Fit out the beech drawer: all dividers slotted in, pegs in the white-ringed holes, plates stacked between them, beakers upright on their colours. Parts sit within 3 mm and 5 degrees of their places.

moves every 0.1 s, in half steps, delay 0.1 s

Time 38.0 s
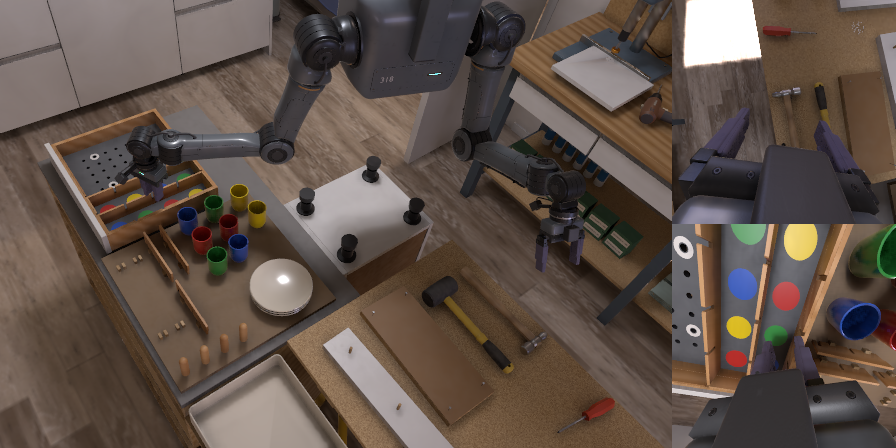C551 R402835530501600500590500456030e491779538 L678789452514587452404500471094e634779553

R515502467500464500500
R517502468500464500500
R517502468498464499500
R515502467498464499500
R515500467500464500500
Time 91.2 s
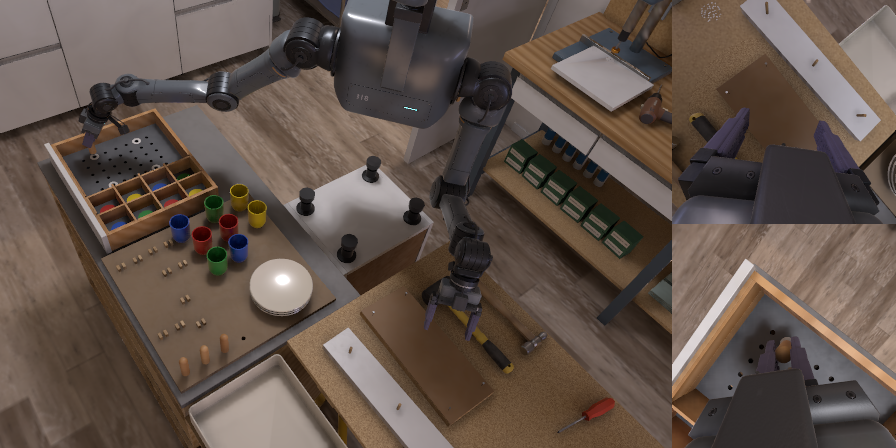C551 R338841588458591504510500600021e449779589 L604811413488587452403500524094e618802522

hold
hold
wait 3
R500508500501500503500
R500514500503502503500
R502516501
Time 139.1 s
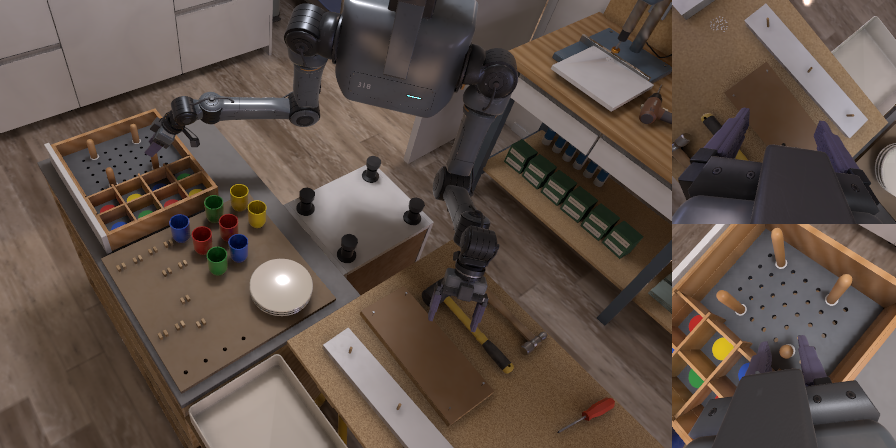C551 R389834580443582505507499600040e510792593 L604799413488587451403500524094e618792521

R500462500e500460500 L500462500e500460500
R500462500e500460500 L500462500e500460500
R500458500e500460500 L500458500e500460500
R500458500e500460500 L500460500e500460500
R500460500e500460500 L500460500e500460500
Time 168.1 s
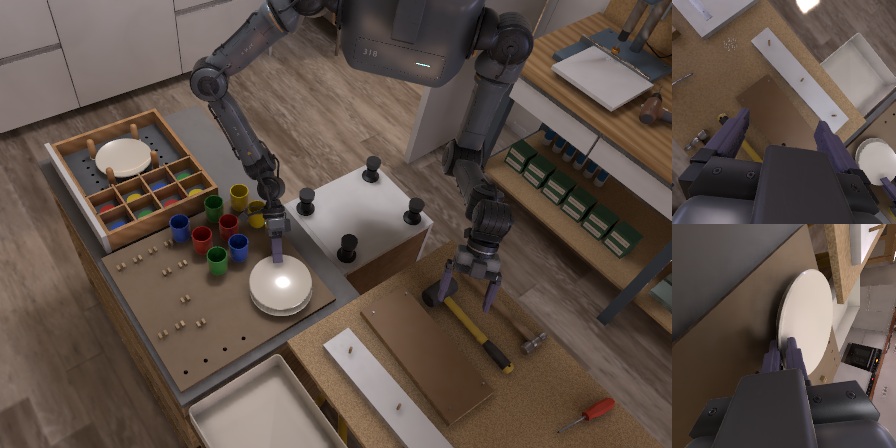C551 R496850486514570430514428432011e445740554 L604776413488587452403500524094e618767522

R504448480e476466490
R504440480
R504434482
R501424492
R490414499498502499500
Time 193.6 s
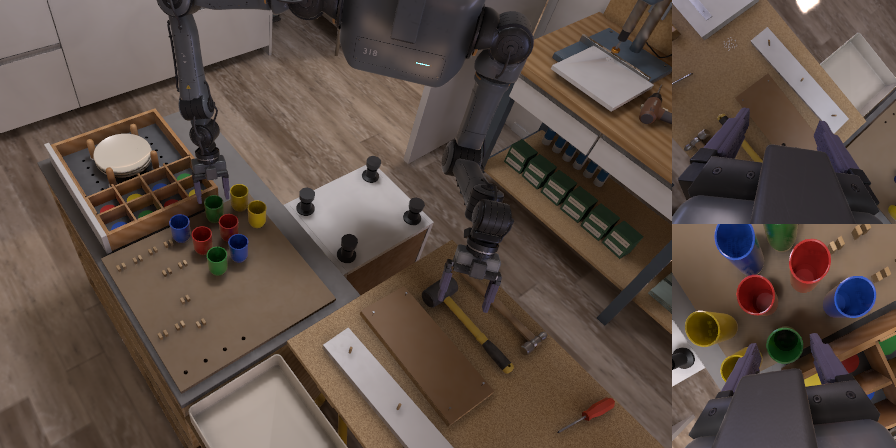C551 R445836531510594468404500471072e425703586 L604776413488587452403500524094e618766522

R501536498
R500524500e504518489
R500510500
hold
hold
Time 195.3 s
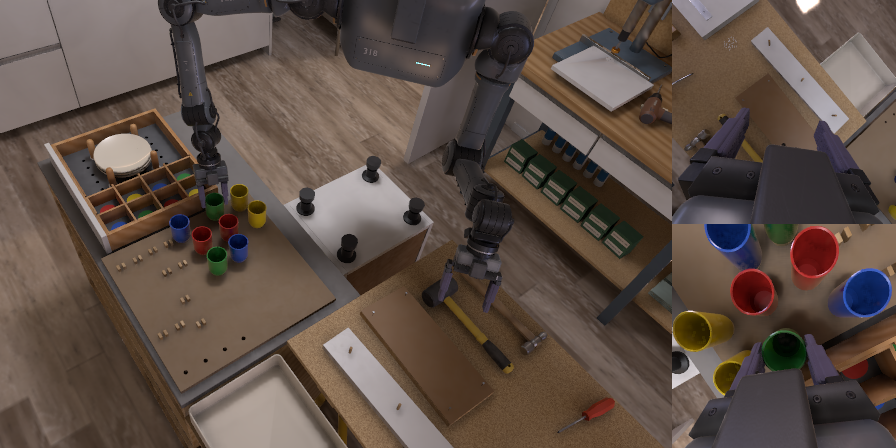C551 R446840531509594467404500472058e426707584 L604776413488587452403500524094e618766522

R490420511
R481424525
R463446549
R445468568
R439486581
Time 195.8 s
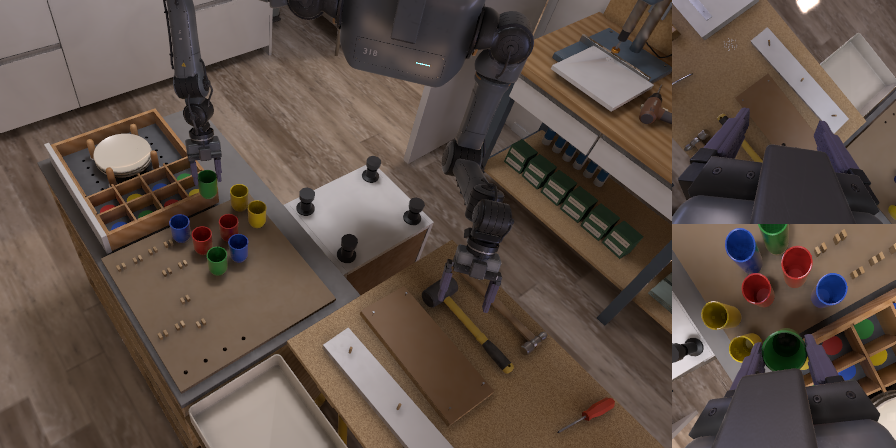C551 R439821539510594467404500471058e424688590 L604776413488587452403500524094e618766522

R437496582
R436500584
R437502582
R444508574
R452514560500500500500
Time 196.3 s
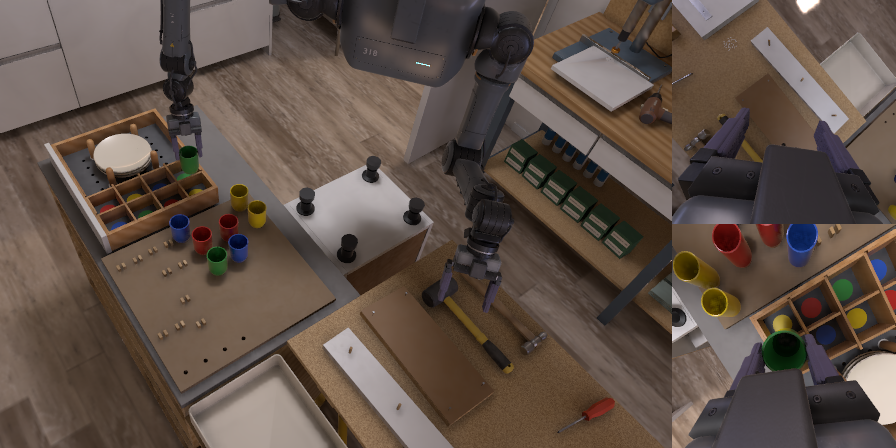C551 R422821561510594467404500471058e425680592 L604776413488587452403500524094e618766522

R470522539
R485526518
R496522507
R499512504
R499504502
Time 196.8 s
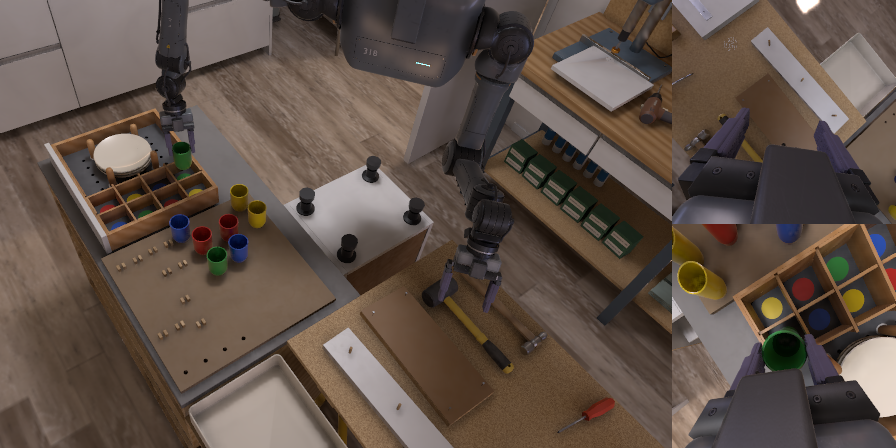C551 R417826569510594467404500471058e425686592 L604776413488587452403500524094e618766522

hold
R500500500
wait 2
R500510500
R499526497
R499544497
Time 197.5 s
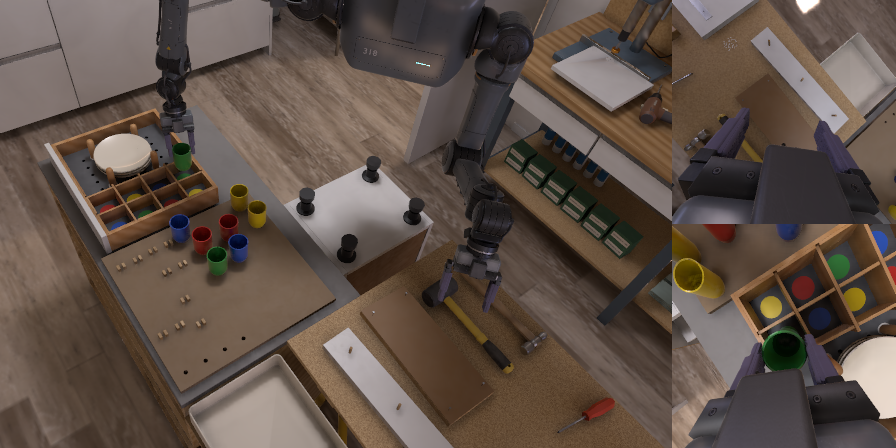C551 R416828569510594467404500471058e425687592 L604776413488587452403500524094e618766522

R499554497500498500500
R499550497
R499540497500500500500
R498528499
R500520500
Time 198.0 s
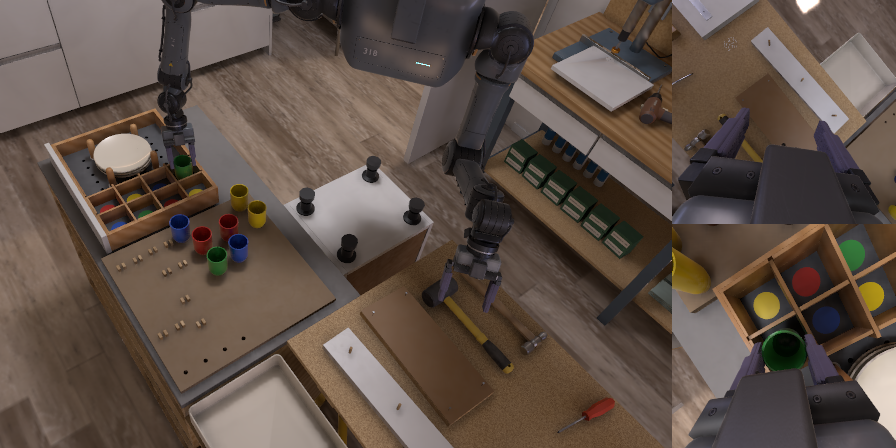C551 R416841568511594467404500470058e426700591 L604776413488587452403500524094e618766522

R500510500
hold
hold
R499500502500500500510
hold
hold
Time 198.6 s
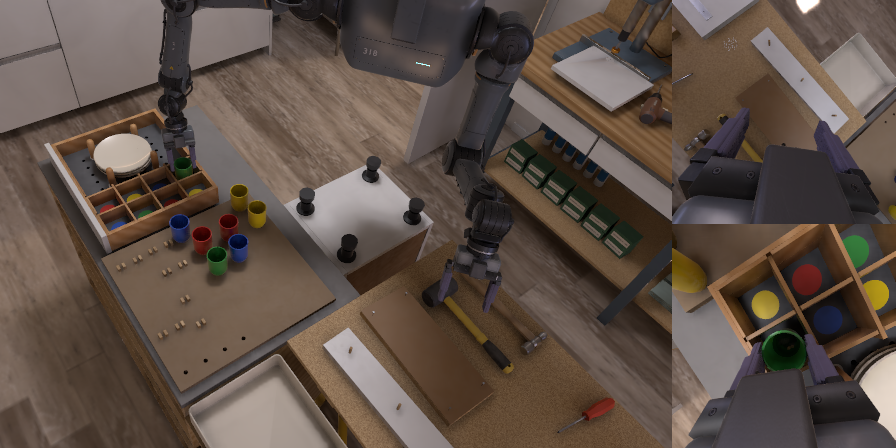C551 R416843568511594466404500470058e426703590 L604776413488587452403500524094e618766522

hold
R506502502
hold
R508496503
R508484503
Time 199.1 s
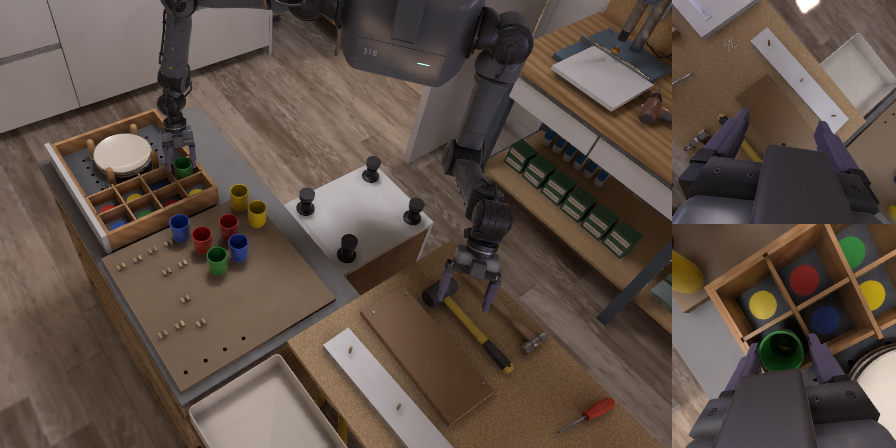C551 R415843568510594466404499471067e426703590 L604776413488587452403500524094e618766522

R508464494501502498506
R503446480501508498500
R503450453501516498500
R506470424500524500500
R512492407500530500500
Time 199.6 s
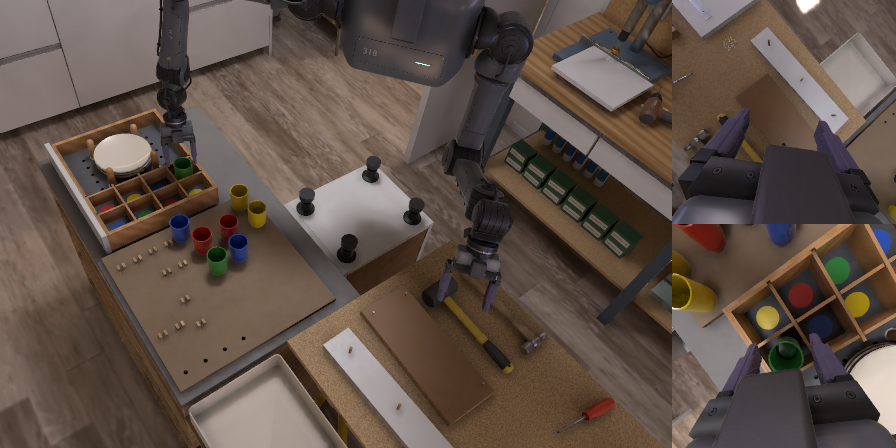C551 R417832561508594466402500479073e425693591 L604776413488587452403500524094e618766522

R512502401500534500500
R510504400500534500500
R510504400500534500500
R512506403500534500500
R512506403502534501500
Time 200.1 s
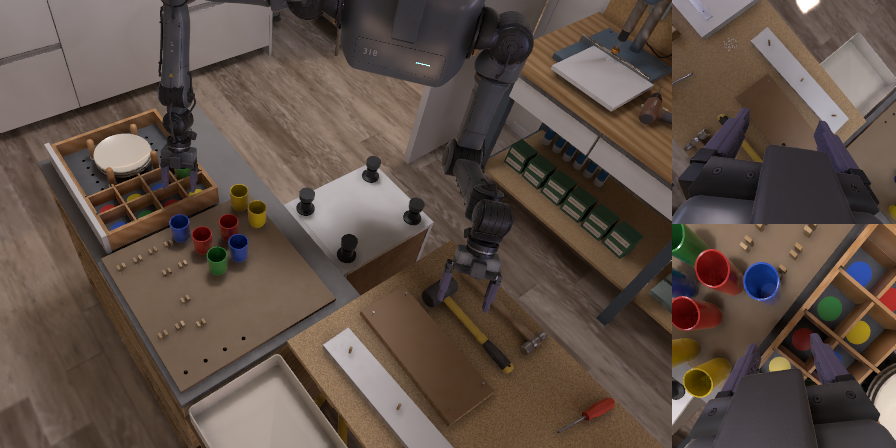C551 R420833534496594465401500511073e424696588 L604776413488587452403500524094e618766522

R512504409502532501500
R510504421500526500500e503534467
R507504441500520500500
R503502459500514500500
R501502477500510500500
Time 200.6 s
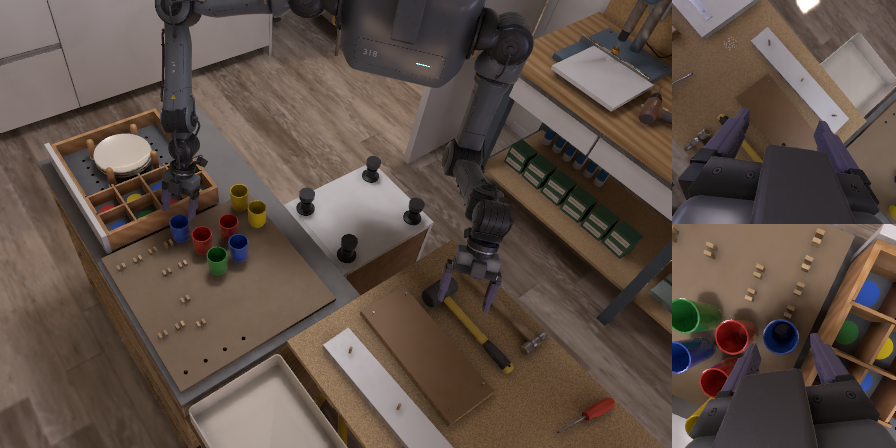C551 R422834513488594468407500536073e425706580 L604776413488587452403500524094e618767522

R501500485
R503500492500502500500
hold
hold
R500500500
hold
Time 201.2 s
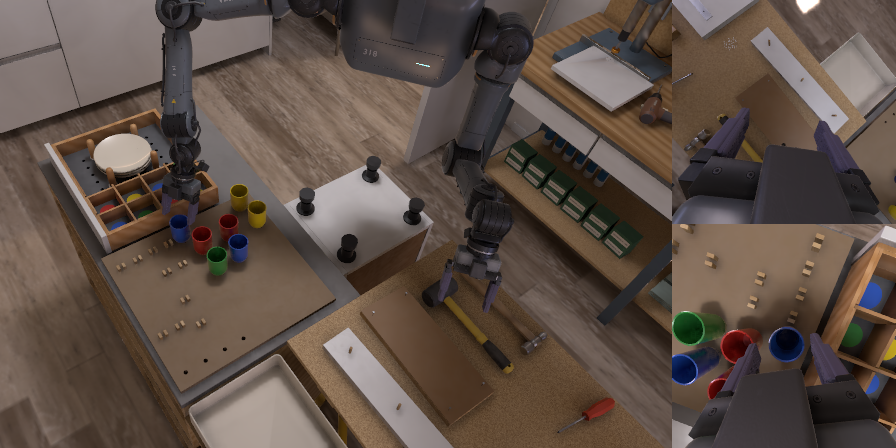C551 R422834510487594468408500539073e426708578 L604776413488587452403500524094e618767522

hold
R500508500
R500520500
R500534500
R498542499
R498536499
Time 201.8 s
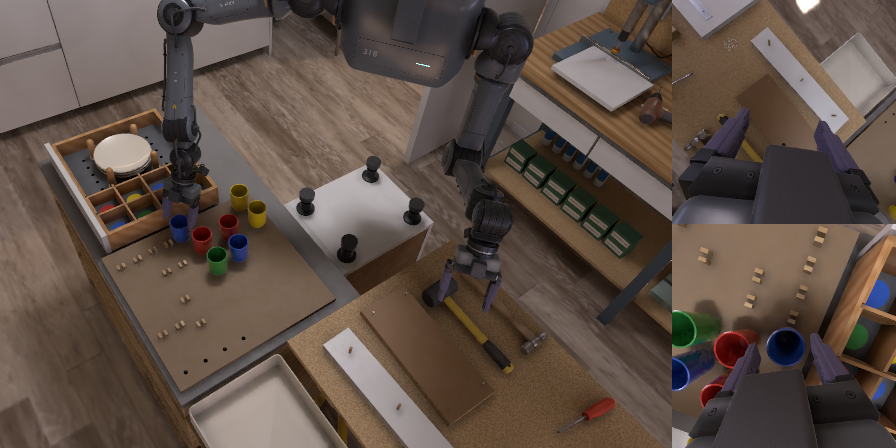C551 R422840510487594468408500539073e426711577 L604776413488587452403500524094e618767522

R498524499
R498510499
hold
hold
R500500500502500501478
R500500500
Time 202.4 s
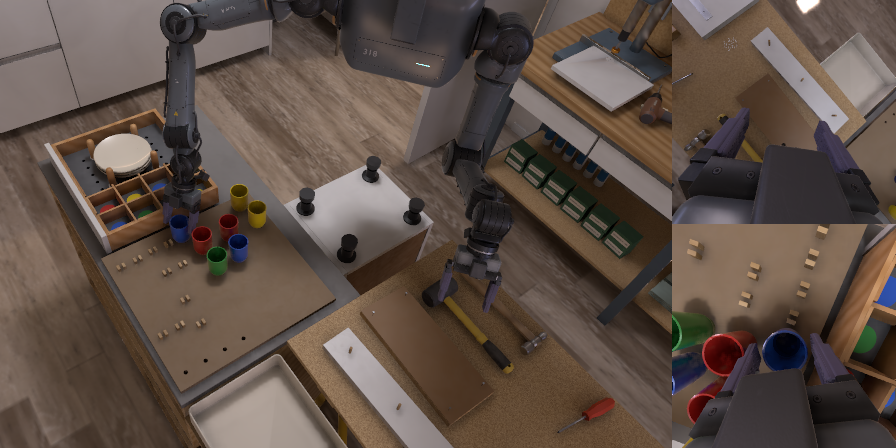C551 R422844510487594468408500539073e428716575 L604776413488587452403500524094e618767522

hold
hold
hold
hold
hold
R500500500500500500504
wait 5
R500486500
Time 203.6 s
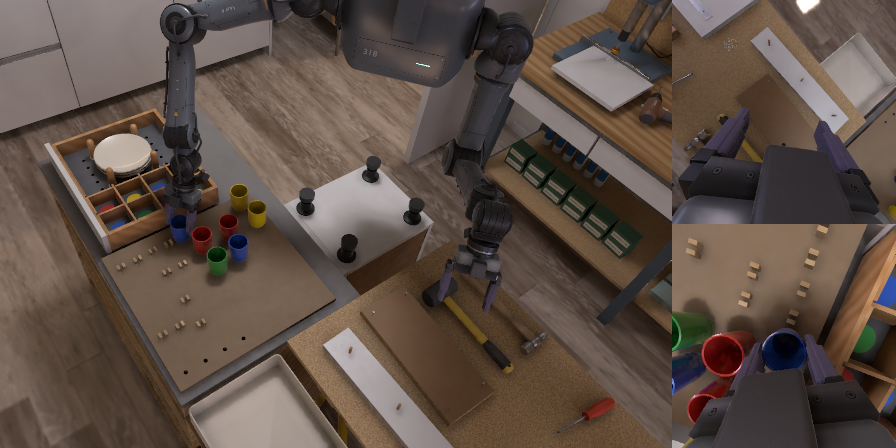C551 R422844510487594469408500539057e428716575 L604776413488587452403500524094e618767522

R500468500
R498442499
R497422503
R490418516
R482426534
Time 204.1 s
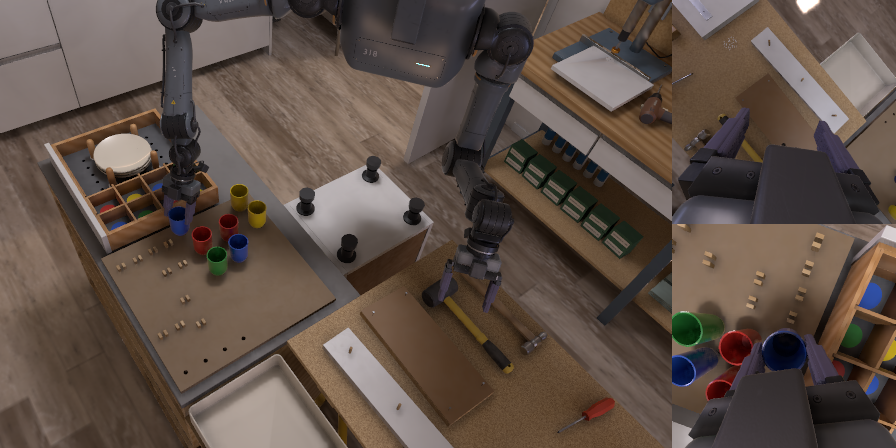C551 R422832510486594469408500539057e425707579 L604776413488587452403500524094e618767522

R467448561
R456472582
R451490595
R450498597
R449500597
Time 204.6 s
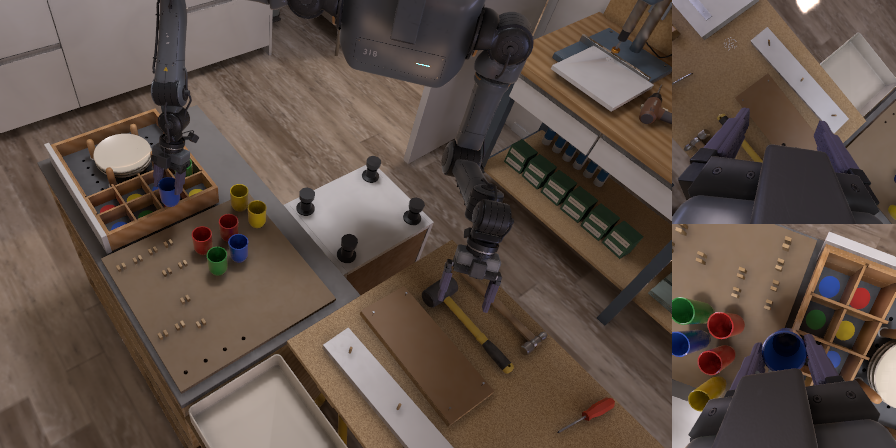C551 R413820528487594469408500539057e424689588 L604776413488587452403500524094e618767522

R447500594
R454506588
R460514575
R475522549
R488526523
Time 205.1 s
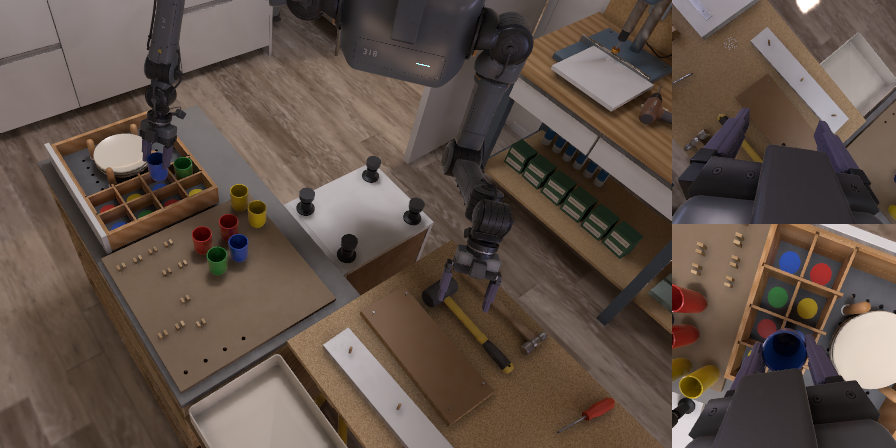C551 R400822552487594469408500539057e424684592 L604776413488587452403500524094e618767522

R497522509
R497514503
hold
hold
hold
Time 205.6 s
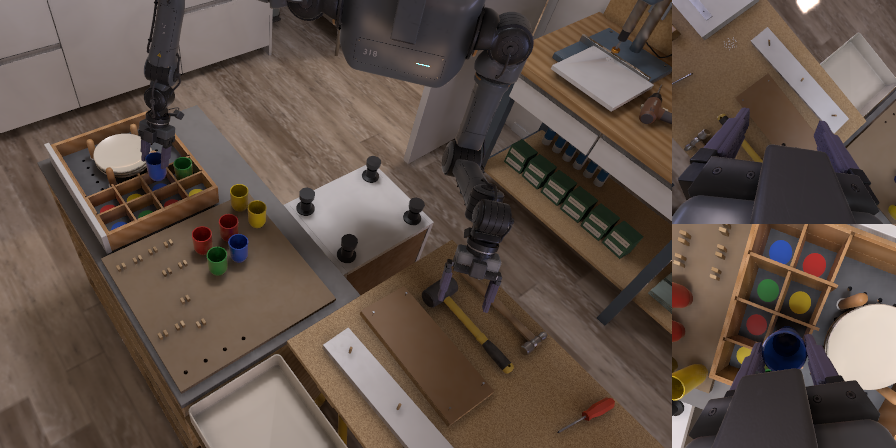C551 R398827556487594469408500539057e424688591 L604776413488587452403500524094e618767522

hold
hold
R500512500
R500526500
R503542499500502500500
R501554498
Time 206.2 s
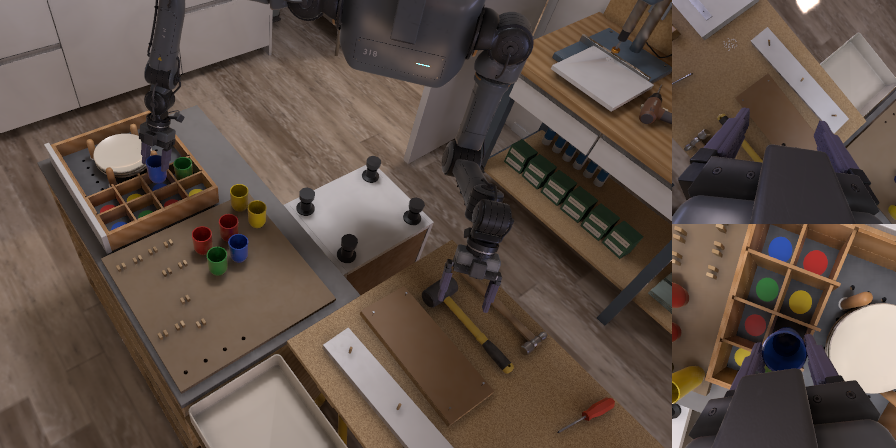C551 R398831556487594469408500539057e424691590 L604776413488587452403500524094e618767522

R500552500
R500540500
R499528502500500500500
R500520500
R500510500
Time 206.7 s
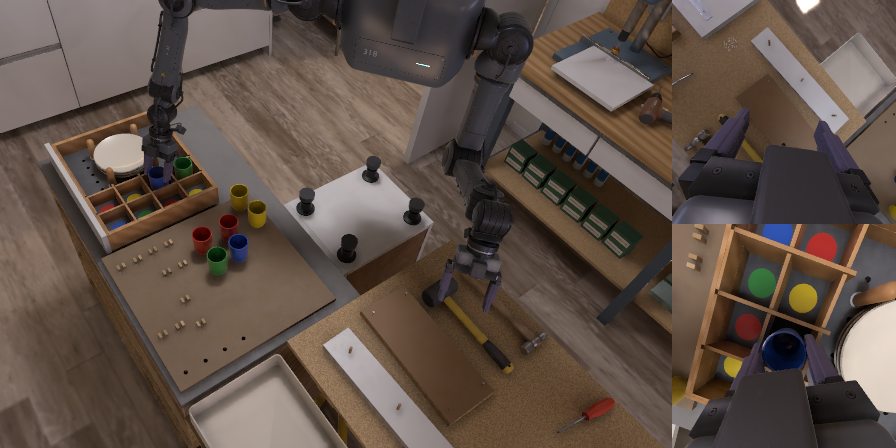C551 R398842556487594469408500540057e426703588 L604776413488587452403500524094e618767522

hold
hold
R500502500500500500510
hold
hold
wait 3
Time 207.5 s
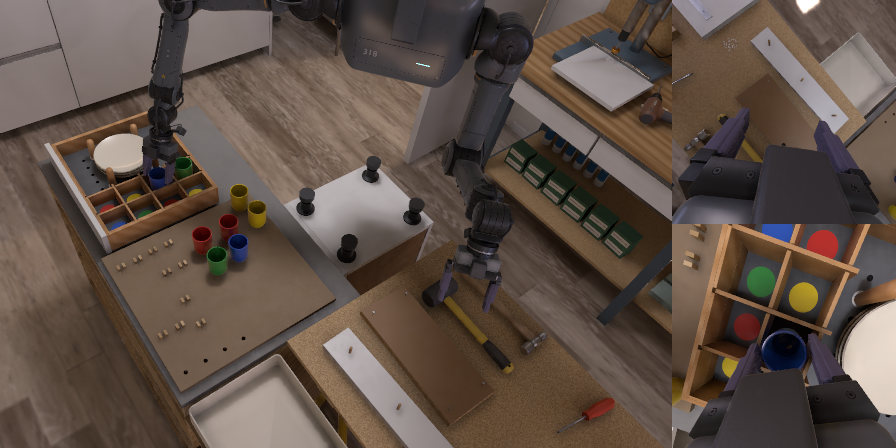C551 R398843556487594469408500540068e426705588 L604776413488587452403500524094e618767522

R498490499
R500478500
R509460497500504500505
R530444493500508500500
R556448491500514500500
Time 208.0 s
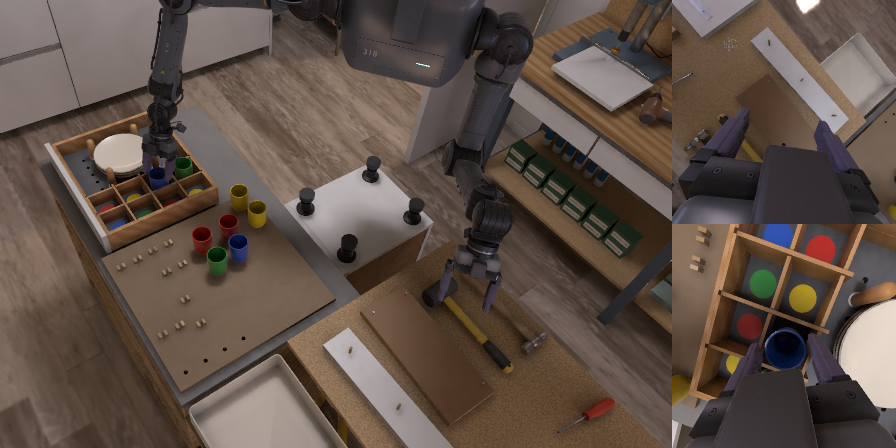C551 R399838555486594469409500541068e425699589 L604776413488587452403500524094e618767522

R584472488500522500500
R602492484500528500500
R608500481500530500500
R605500482500530500500
R606500485498528499500
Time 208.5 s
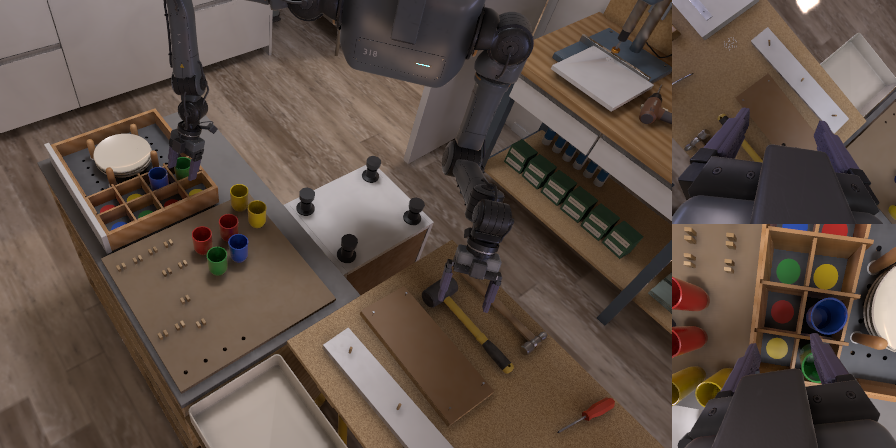C551 R421831551479594473419500559073e424692590 L604776413488587452403500524094e618767522

R606502485500528500500
R606502485500530500500
R601502483500528500500e507552479
R591504486500524500500
R570506486500520500500
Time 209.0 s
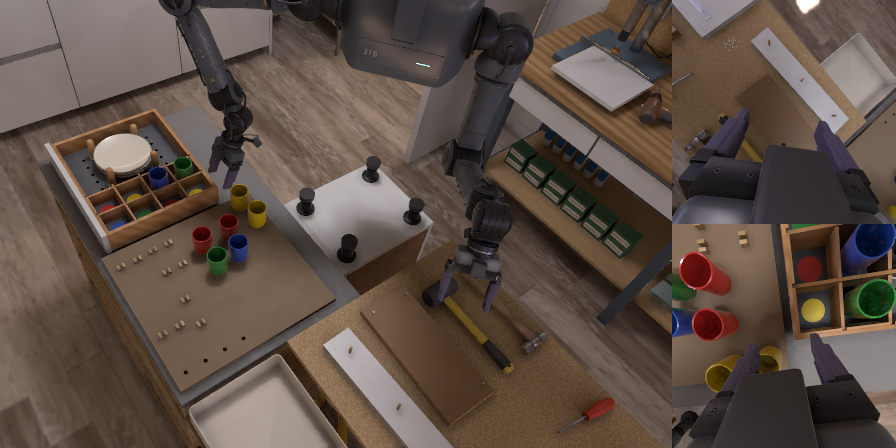C551 R451831547473594479439500579073e426703587 L604776413488587452403500524094e618767522

R550512496501514498500
R528512497500508500500
R511512497
R503508499
R500504500
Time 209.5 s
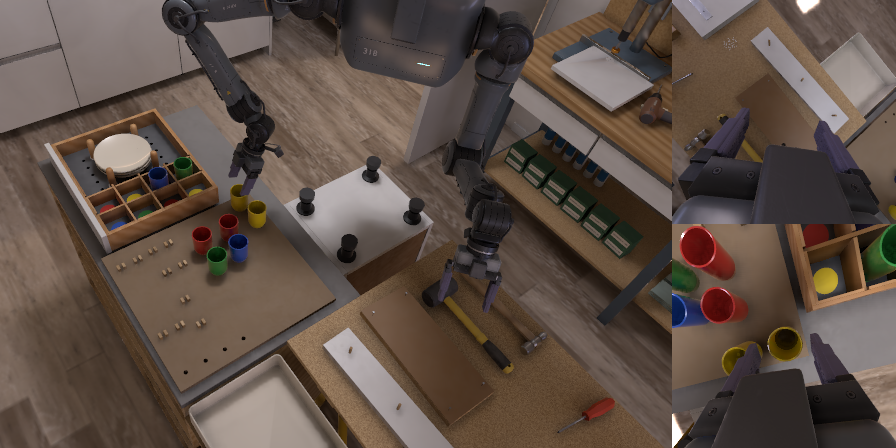C551 R463834545470594482449500586073e428713584 L604776413488587452403500524094e618766522

hold
hold
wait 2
R500508500
R498518499
R498532499
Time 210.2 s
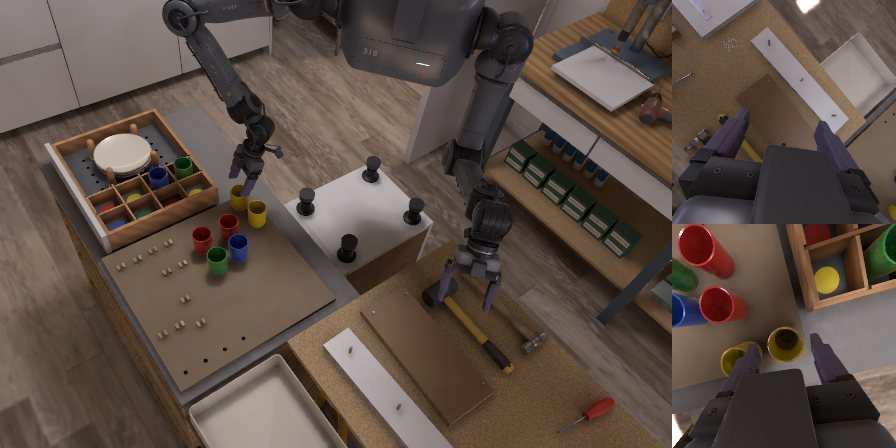C551 R463835545470594482448500586073e428714584 L604776413488587452403500524094e618766522

R499542497
R501536498
R501522498
R499510502
R500504500
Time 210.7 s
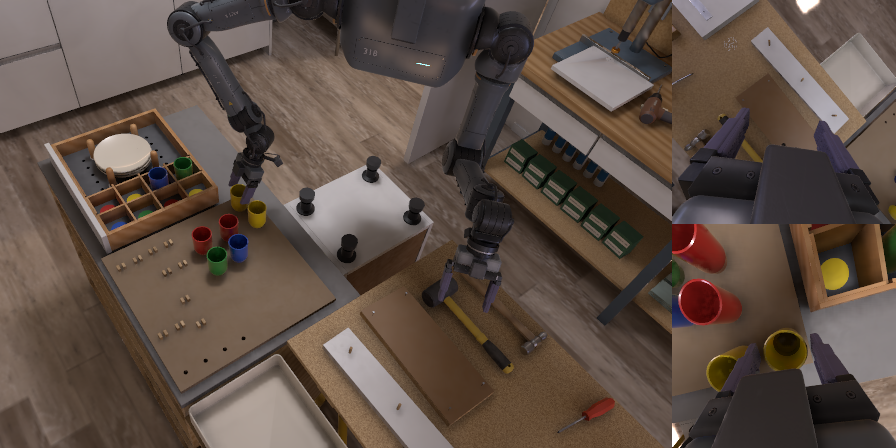C551 R462843544470594482448500586073e431720582 L604776413488587452403500524094e618766522

hold
R500500500499500497478
hold
R499500502500500500500
hold
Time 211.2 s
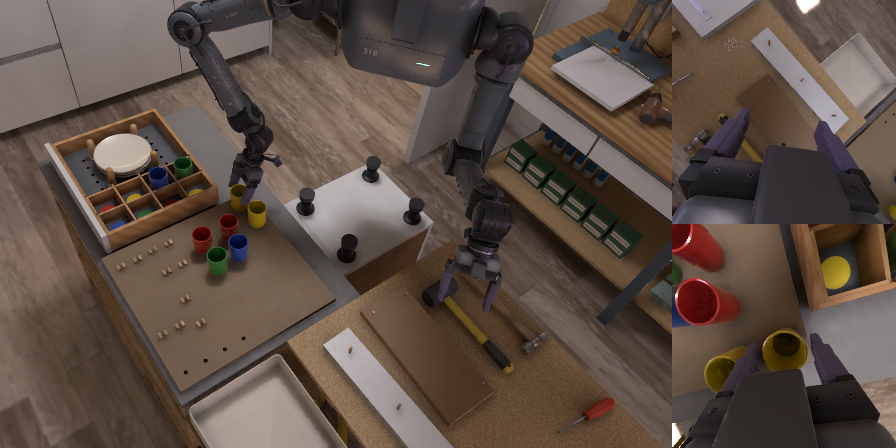C551 R462844545471594482448501586073e431720582 L604776413488587452403500524094e618766522

R501500498
hold
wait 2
R500500500500500500504
R500498500
R500486500
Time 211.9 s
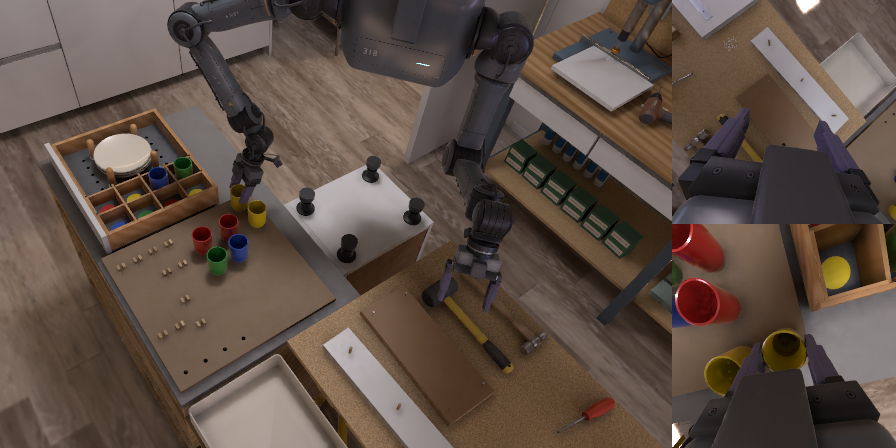C551 R462844544471594482448500586057e431720582 L604776413488587452403500524094e618766522

R500470500
R497448501
R496426501
R484420503500504500500
R468426506500508500500
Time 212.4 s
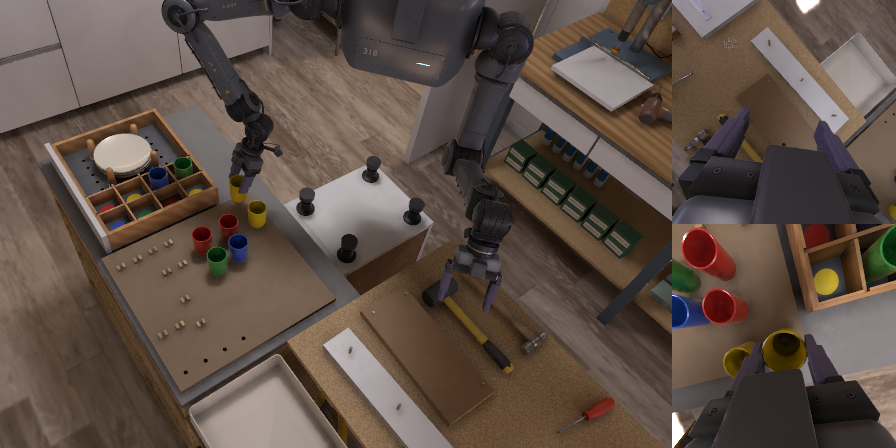C551 R462831545471594482449501586057e428712584 L604776413488587452403500524094e618766522

R441446514500514500500
R415468520500522500500
R400486521500526500500
R398496523502526501500
R409506520502522501500
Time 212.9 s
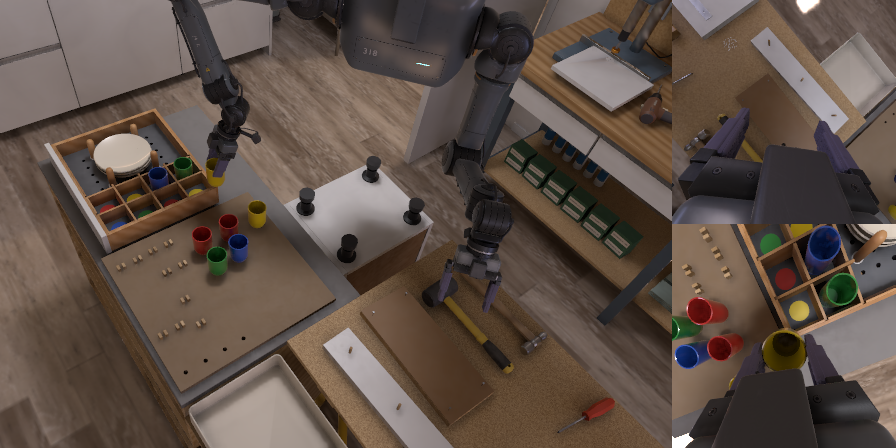C551 R441820549469594488465501594057e424693589 L604776413488587452403500524094e618766522

R425516517500518500500
R452522511499512502500
R477524505500506500500
R493520502500502500500
R498512499
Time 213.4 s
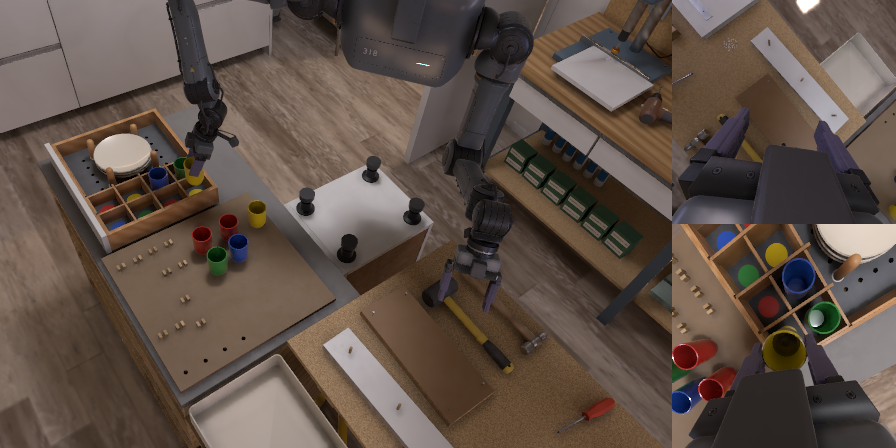C551 R427825553467594492477500597057e424691589 L604776413488587452403500524094e618766522

R500506500
hold
hold
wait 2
R500510500
R500524500
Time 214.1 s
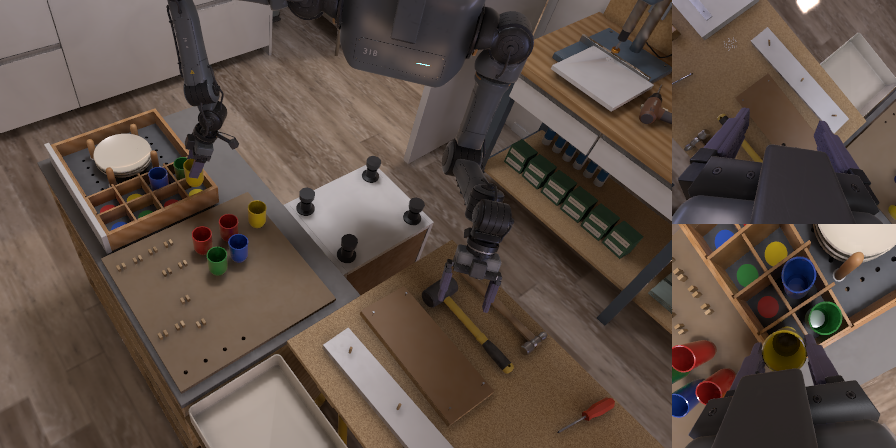C551 R427827553467594492477500597057e424693589 L604776413488587452403500524094e618766522

R501544503
R501556503
R502552501
R500540500
R500528500e504524489
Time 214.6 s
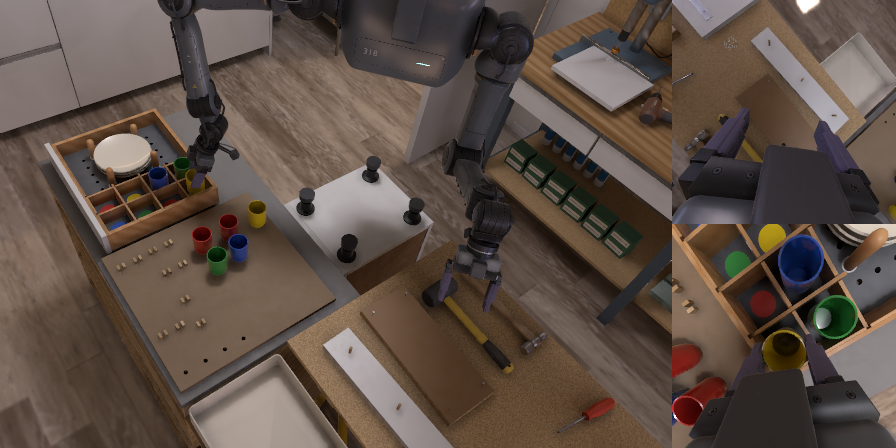C551 R427839553467594492477500597057e425703587 L604776413488587452403500524094e618766522

R500520500e502516488
R499510497
hold
hold
R500504500502502501510
hold
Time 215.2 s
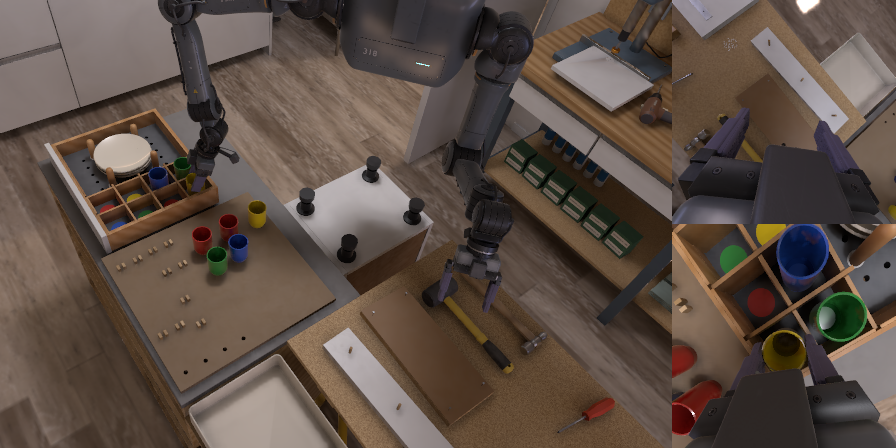C551 R427843553467594491477501597057e426707585 L604776413488587452403500524094e618767522

hold
hold
R499504497500500500500
R501504492
R501496492
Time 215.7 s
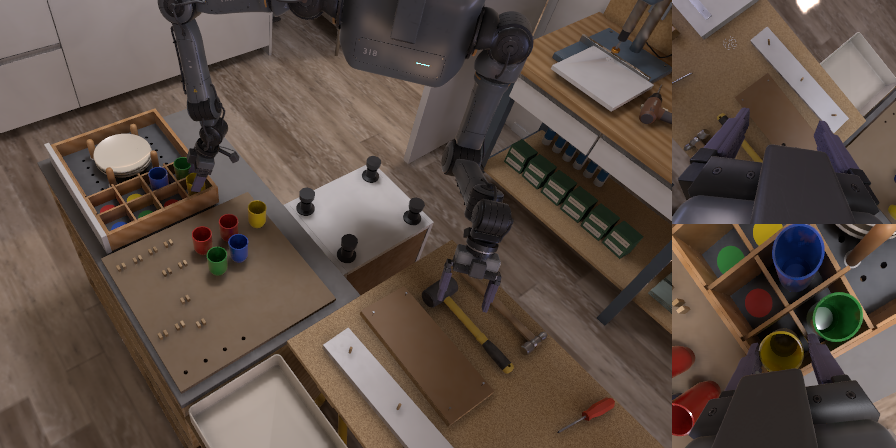C551 R427843554468594492477501597066e426706585 L604776414488587452403500524094e618767522

R501482492
R502462488501496503505
R504444474502490501500
R512448445500484500500
R520470416500474500500
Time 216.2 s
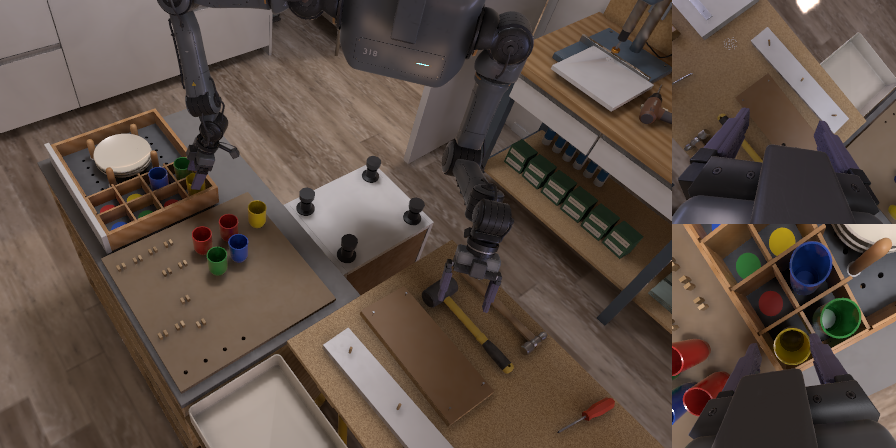C551 R428833549467594490472500596072e425701586 L604776413488587452403500524094e618767522

R527490399500468500500
R529498394500466500500
R527500393500466500500
R525500393500466500500
R526500397500468500500
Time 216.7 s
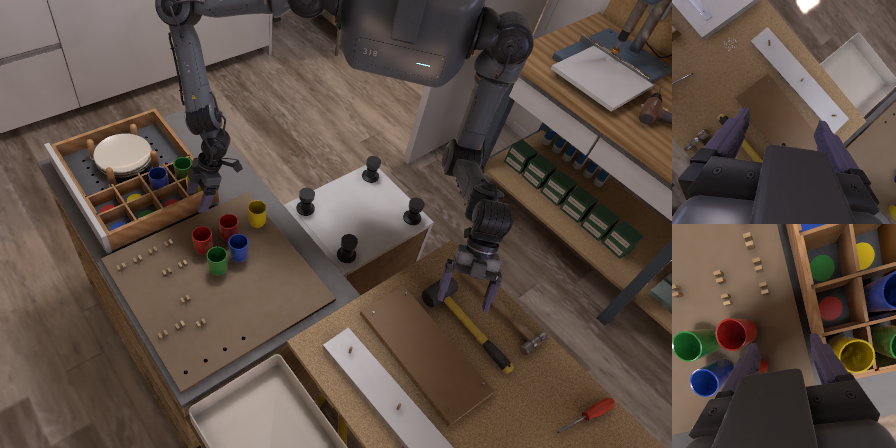C551 R435831521472594481444500583072e425707580 L604776413488587452403500524094e618767522

R524502409500472500500
R518506428500478500500e509526461
R511512453500484500500
R507514473500492500500
R505514491500496500500
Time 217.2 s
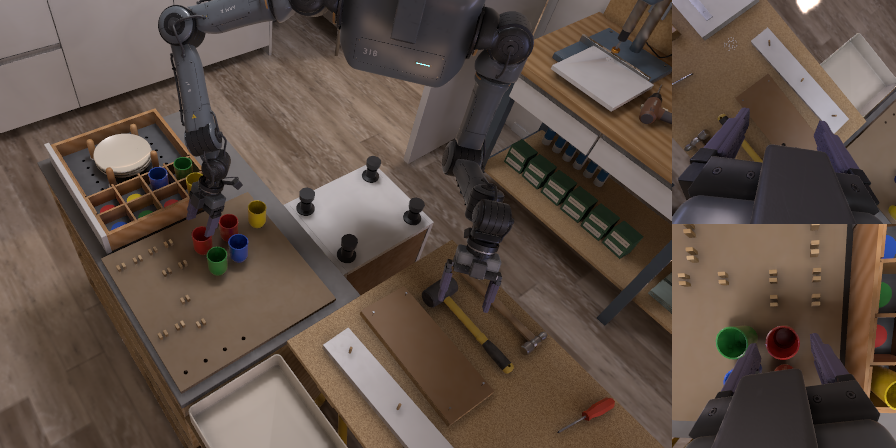C551 R439833501477594475428500569072e428715570 L604776413488587451403500524094e618767522

R501508498
hold
R500500500
hold
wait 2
R500508500
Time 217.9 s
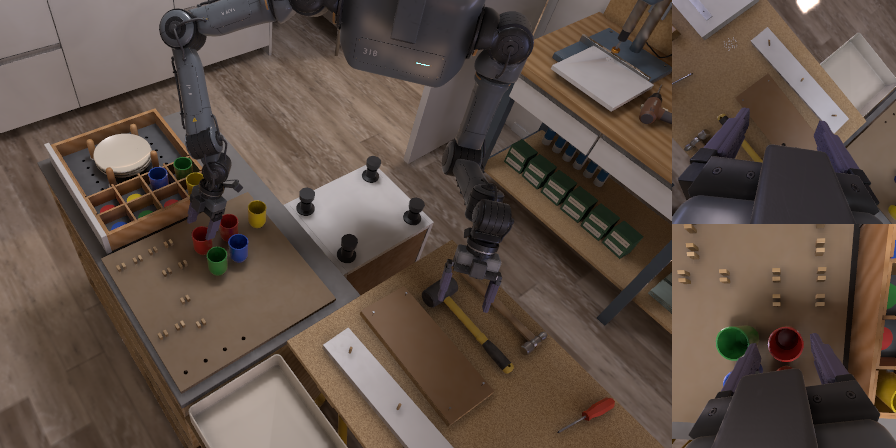C551 R440834500477594475427500569072e429717569 L604776413488587452403500524094e618767522

R500520500
R500534500
R499542497
R499536497
R499522497
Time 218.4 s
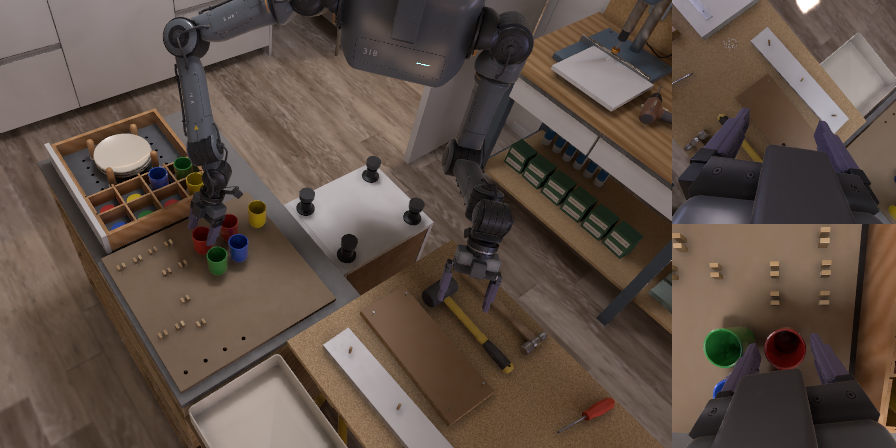C551 R439842500477594475427500568072e431721567 L604776413488587452403500524094e618767522

R498510499
hold
hold
R500500500500500500478
hold
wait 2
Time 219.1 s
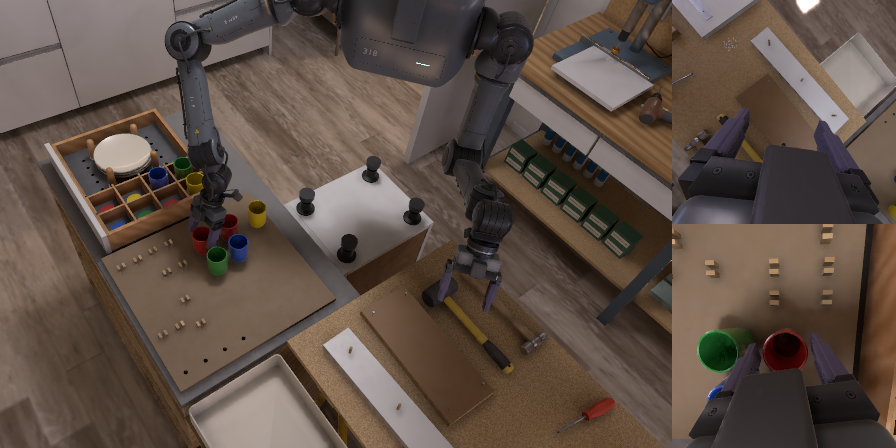C551 R439844500477594475427500569068e432723566 L604776413488587452403500524094e618767522

hold
hold
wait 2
R500488500
R500470500
R498446499
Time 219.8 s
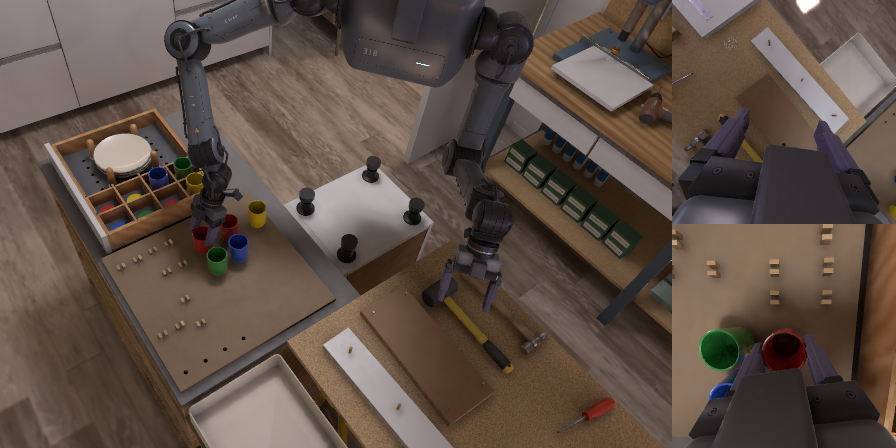C551 R440842500477594475427500568057e431723566 L604776413488587452403500524094e618767522

R496428501
R486420504500502500500
R472424509500506500500
R444444521500512500500
R420466532500516500500
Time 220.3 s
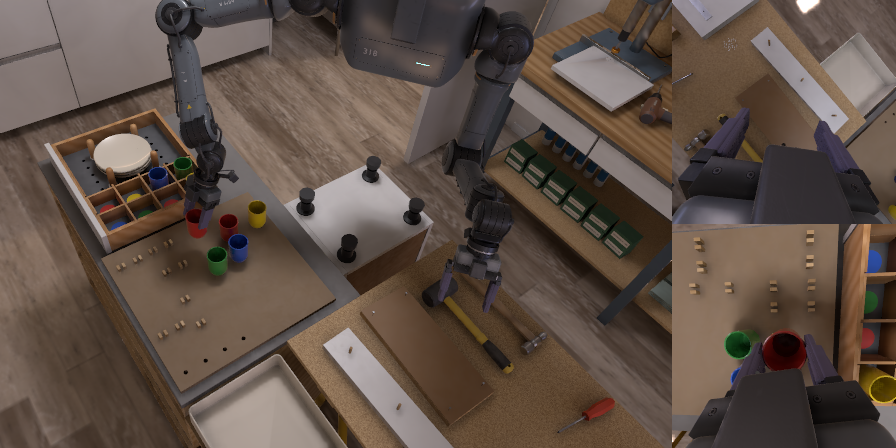C551 R435823501476594476429500571057e426711572 L604776413488587452403500524094e618767522

R407484538500518500500
R403496539500520500500
R401500538500520500500
R401500538499520502500
R403500539501520503500
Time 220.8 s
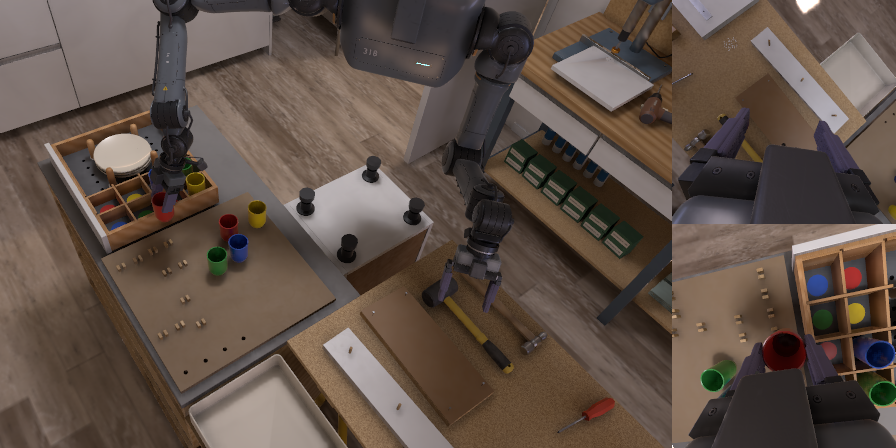C551 R409820512472594480443500582057e424702579 L604776413488587452403500524094e618767522

R403500539500520500500
R401498538500520500500
R401498538500520500500
R403500537500520500500
R405500538500518500500e500512487
